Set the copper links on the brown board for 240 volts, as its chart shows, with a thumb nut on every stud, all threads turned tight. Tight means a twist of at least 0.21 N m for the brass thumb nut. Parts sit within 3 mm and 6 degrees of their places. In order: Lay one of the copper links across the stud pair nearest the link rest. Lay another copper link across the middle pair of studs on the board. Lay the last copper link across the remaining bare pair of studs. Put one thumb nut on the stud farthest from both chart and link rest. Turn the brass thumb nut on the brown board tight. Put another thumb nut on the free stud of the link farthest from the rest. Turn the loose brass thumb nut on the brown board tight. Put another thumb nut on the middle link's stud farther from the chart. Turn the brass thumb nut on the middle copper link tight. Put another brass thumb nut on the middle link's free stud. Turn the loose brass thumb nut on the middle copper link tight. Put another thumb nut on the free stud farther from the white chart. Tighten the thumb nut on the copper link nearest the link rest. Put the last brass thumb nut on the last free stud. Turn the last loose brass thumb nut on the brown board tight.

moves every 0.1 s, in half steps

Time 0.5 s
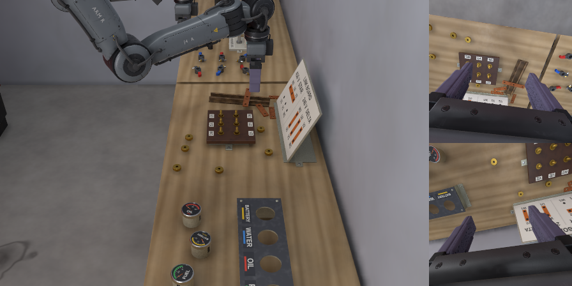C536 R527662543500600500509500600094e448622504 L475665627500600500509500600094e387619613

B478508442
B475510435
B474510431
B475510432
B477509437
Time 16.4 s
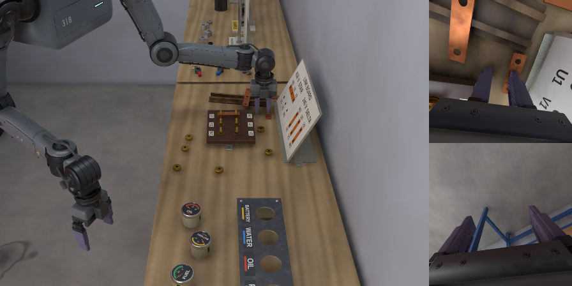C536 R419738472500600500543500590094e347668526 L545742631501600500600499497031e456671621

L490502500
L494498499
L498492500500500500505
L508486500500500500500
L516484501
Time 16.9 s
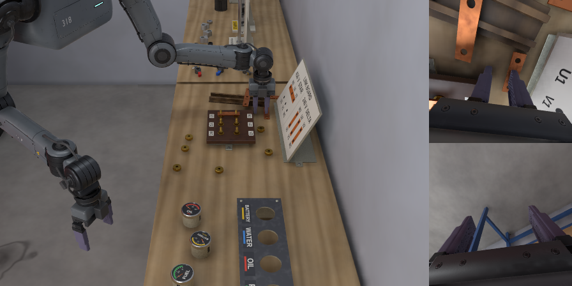C536 R418738472500600500543500590094e347668526 L544741631501600500600499497031e455671621

L523488501
L523496501
L515500501
hold
L502500500
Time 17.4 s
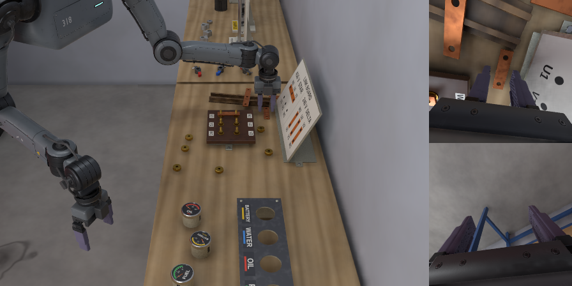C536 R419738472500600500543500590094e347668526 L548739631500600500600500497036e460670622

hold
hold
hold
L500506500500502500500
L502514500
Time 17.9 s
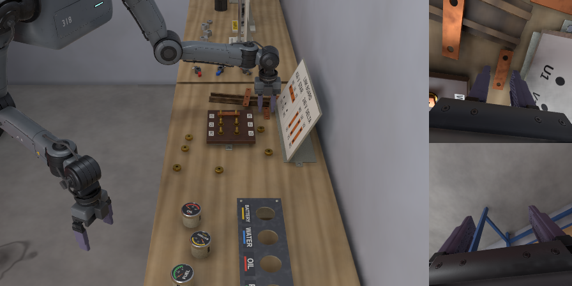C536 R419738472500600500543500590094e347668526 L548740631500600500600500497036e460670622

L504516499500504500500
L502514500
L500510500500502500500
L500506500500502500464
hold
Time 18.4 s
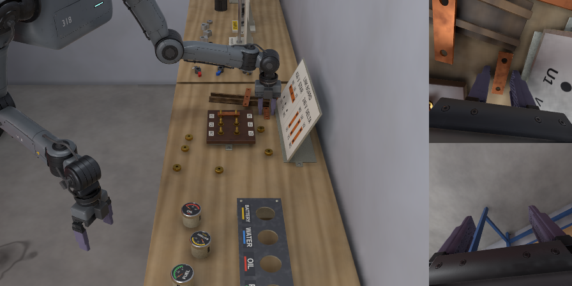C536 R419738472500600500543500590094e347668526 L549743631500600500600500494036e461669623

hold
hold
hold
hold
L500498500500496500500
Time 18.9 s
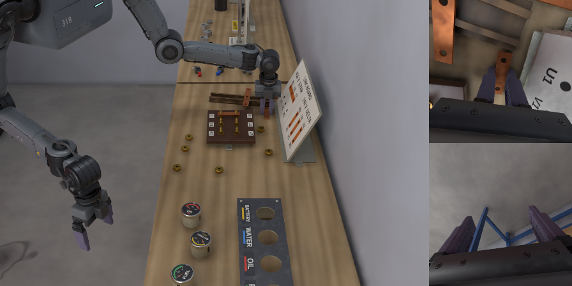C536 R419738472500600500543500590094e347668526 L549743631500600500600500495021e461669623

L500490500500484500500
L500480498500470500500
L495464495500456500500
L488450492500446500500
L472444481500444500500
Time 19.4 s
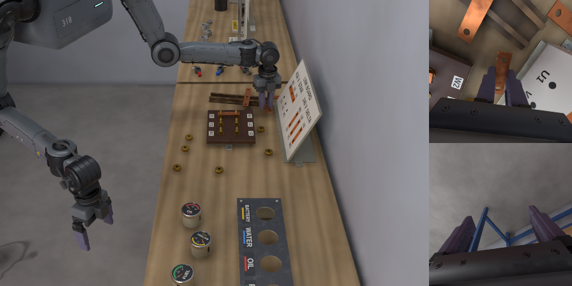C536 R419738472500600500543500590094e347668526 L548736630501600500596499527021e458670620

L456446466500444502500
L437460452500442502500
L425474442500442500500
L416488438498442500500
L418496437498444502500
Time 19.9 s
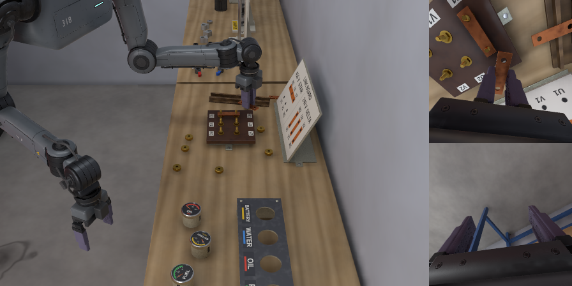C536 R418738472500600500543500590094e347668526 L528726615501600500564500577021e439675617

L427500443500444502500e441504520
L435504452500442500500e450500527
L445506462500442500500
L459506468498446500500
L476508481498454500500
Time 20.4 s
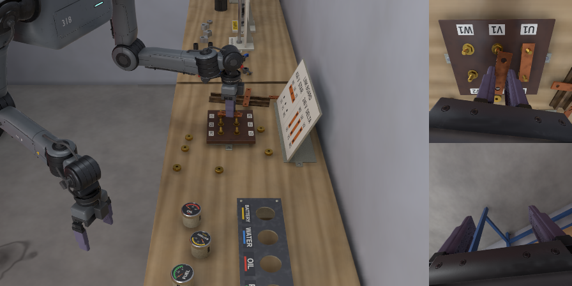C536 R418738472500600500543500590094e348668526 L513727604501600500517500599021e427675623

L488510490500464502500
L495510497500478502500
L500506498500490500500
hold
hold
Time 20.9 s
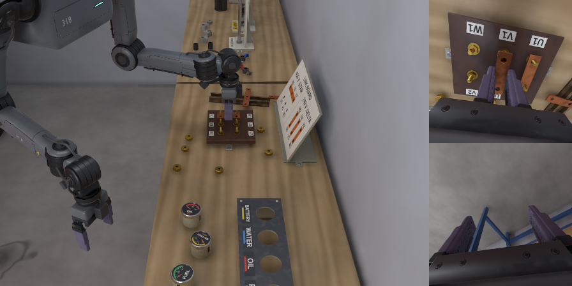C536 R419738472500600500543500590094e347668526 L512729603500600500502500600021e426675623

L502500502
hold
L500500500
L498502500
L500504500
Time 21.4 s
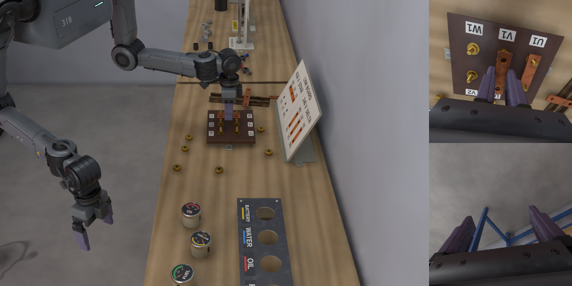C536 R419738472500600500543500590094e347668526 L512729603500600500502500600021e426675623

L500506500
L500508500
L500510502
L500510500
L500510500
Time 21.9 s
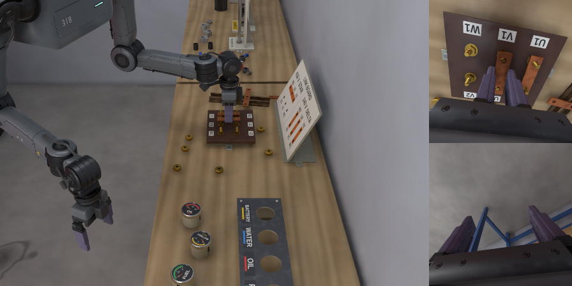C536 R419738472500600500543500590094e347668526 L512732603500600500502500600021e426675621

L500510500
L500510500
L500508500
L500508500
L500510500
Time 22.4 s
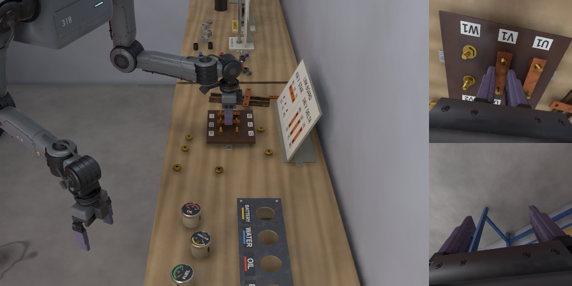C536 R419738472500600500543500590094e347668526 L512734603500600500502500600021e426675619

L500510500
L500510500
hold
L500500500
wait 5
L500500500500500500510
hold
hold
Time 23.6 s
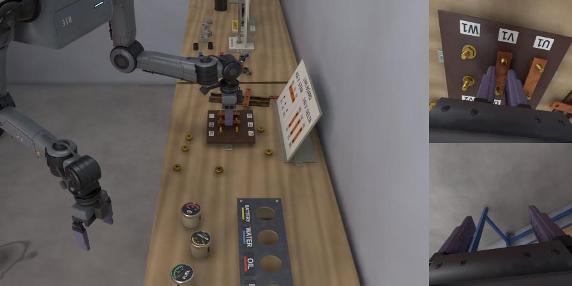C536 R419738472500600500543500590094e347668526 L512734603500600500502500600021e426675619

hold
hold
hold
L500496500
L500488500500500498500
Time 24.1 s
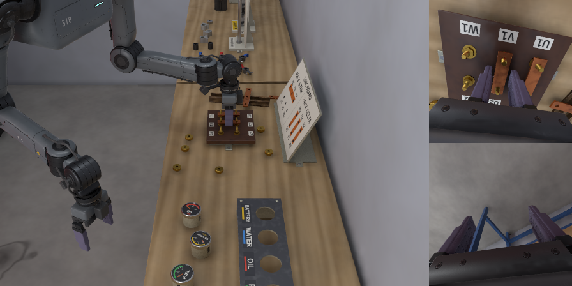C536 R419738472500600500543500590094e347668526 L512734603500600500502500600031e426675619

L503478505
L514470520500502498500
L530468535500502498500
L545472550499502496500
L554482564499502496497
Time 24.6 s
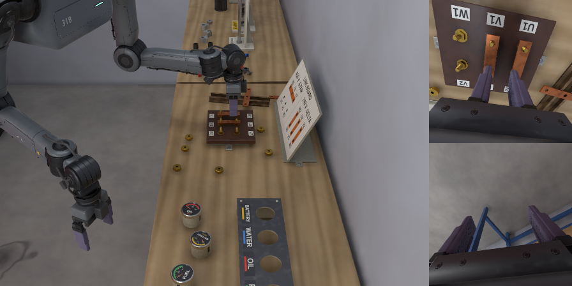C536 R419738472500600500543500590094e348668526 L518727610503600500503500600031e429675621

L562492575500502498500
L567498580502502498500
L570500584501502496500
L571500586501502496500
L570500584501502496500
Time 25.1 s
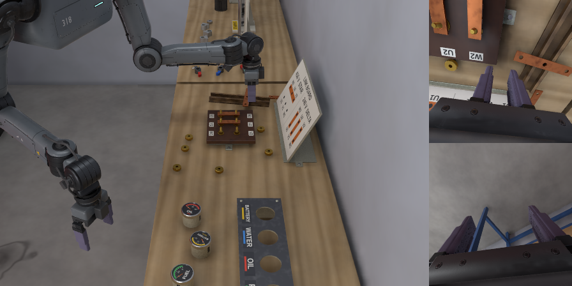C536 R418738472500600500543500590094e348668526 L536726632505600499505501600028e446674618

L570504584501502496500
L568510584501502496500
L566514580501502496500
L560522571501502496500
L549528559501502496500
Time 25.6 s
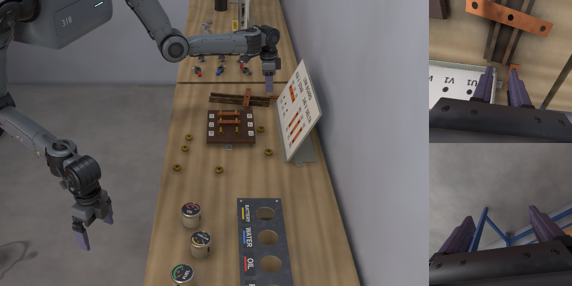C536 R419738472500600500543500590094e348668526 L554730654508600499508500600028e466667622

L533536540501502496500
L519536525
L510530510502502498500
L505522503
L500514502500500498500
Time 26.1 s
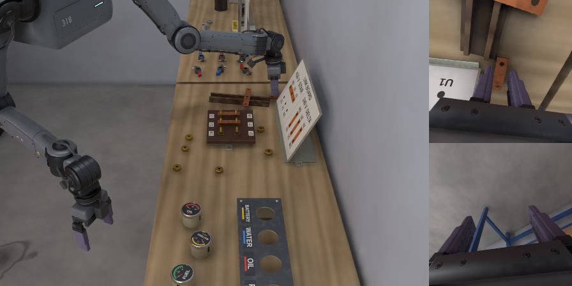C536 R419738472500600500543500590094e347668526 L560738660510599499509500600028e474662625

L500508502
hold
hold
hold
hold
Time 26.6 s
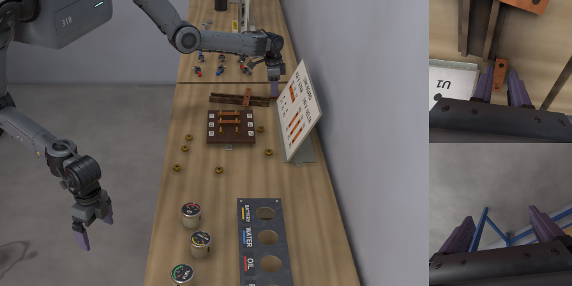C536 R419738472500600500543500590094e347668526 L560739660511599499509500600028e474662625

L500508498
L502514500
L502516500
L502514500
L500512498
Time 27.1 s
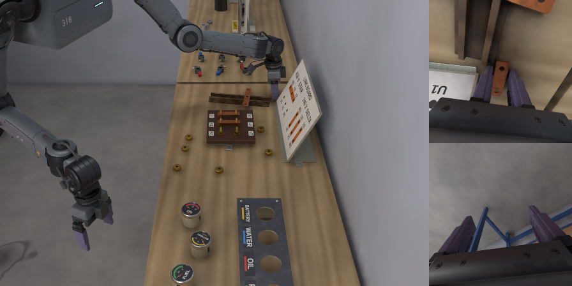C536 R419738472500600500543500590094e347668526 L560742660511599499509500600028e475661626

L500508500500500500472
hold
hold
hold
hold
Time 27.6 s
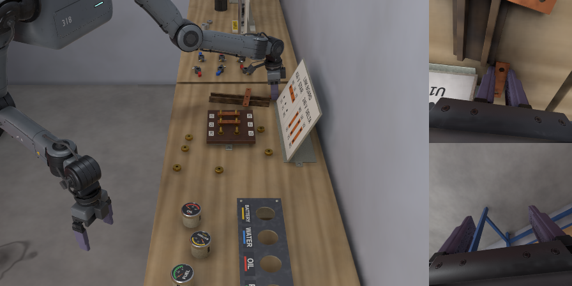C536 R419738472500600500543500590094e347668526 L560743660511599499509500600022e476661626

hold
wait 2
Le491504508
Le487506515
Le487504517
L498492500
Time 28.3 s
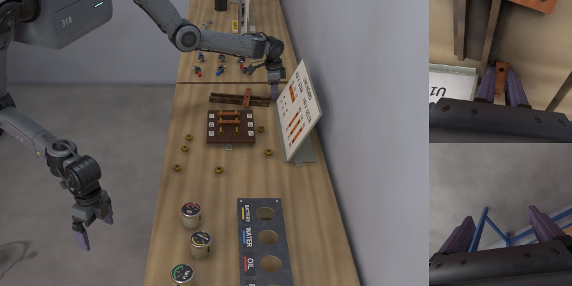C536 R419738472500600500543500590094e347668526 L560743660511599499509500600021e474662629

L498480500500498500500
L498462498
L496444499
L490428492500498500500
L484418481500498500500
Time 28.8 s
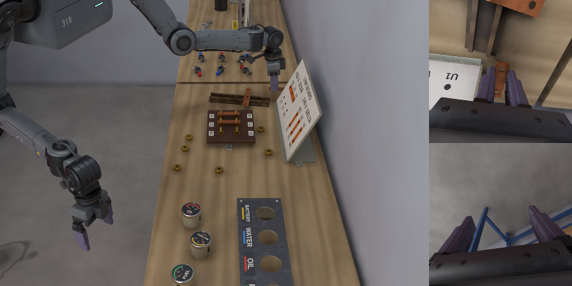C536 R419738472500600500543500590094e347668526 L559731660511599499508500600021e469665627

L471418459500498500500
L455426438
L441444420
L435460411500498500500
L434476405
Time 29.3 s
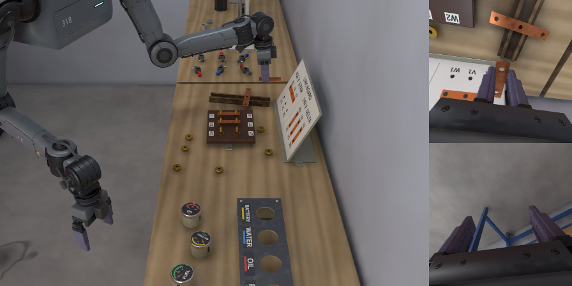C536 R419738472500600500543500590094e347668526 L546713642512599500506499600021e453672620

L432486406498498502500e425516474
L431494404
L431500404
L429506404500498500500
L429508404
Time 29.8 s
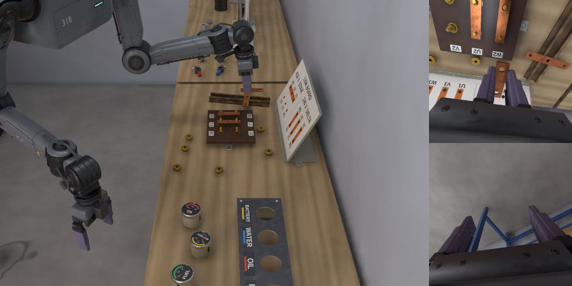C536 R419738472500600500543500590094e347668526 L527711616511599500504499600021e432675617

L432516406
L434524407498498500500
L442534418
L451544432
L466548452498498500500
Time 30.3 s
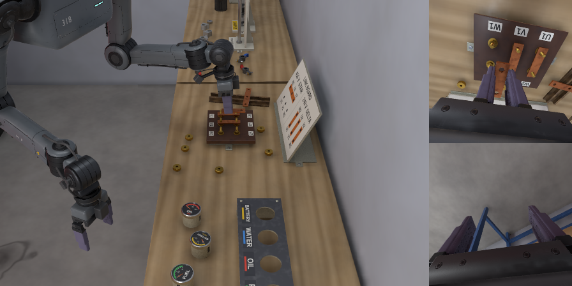C536 R418738472500600500543500590094e347668526 L510718593511599500503499600021e420674624

L479548470
L491540486
L497530495500500500500
L500518500
L500510500
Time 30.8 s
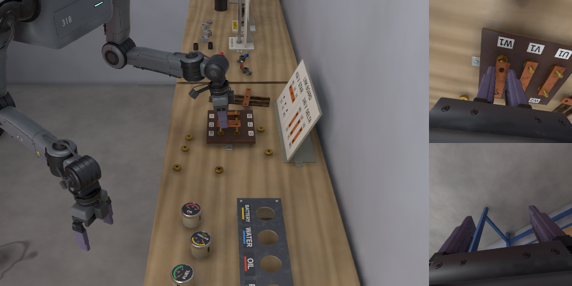C536 R419738472500600500543500590094e348667526 L507728589511599500502500600021e418674624

L502504500
hold
hold
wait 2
L498502500
L498504500
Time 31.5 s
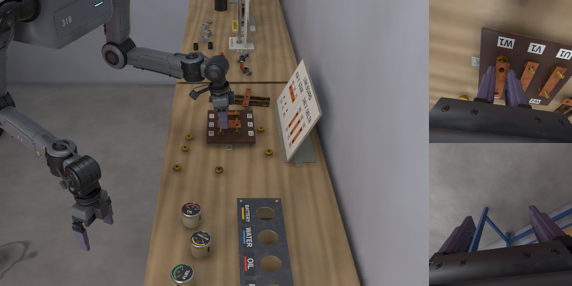C536 R419738472500600500543500590094e348667526 L507729589511599500502500600021e418674624

L500508500
L500510500
L500510500
L500508500
L500508500
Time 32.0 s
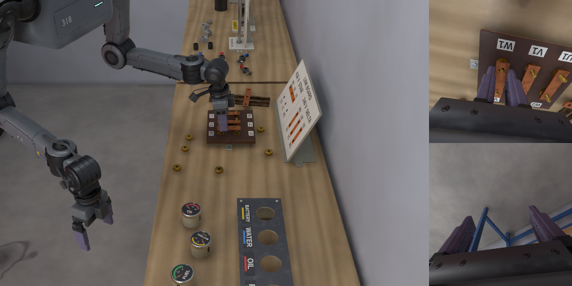C536 R419738472500600500543500590094e348667526 L507731589511599500502500600021e418674624

L500510500
L500510500
L500510500
L502508500
L500508500
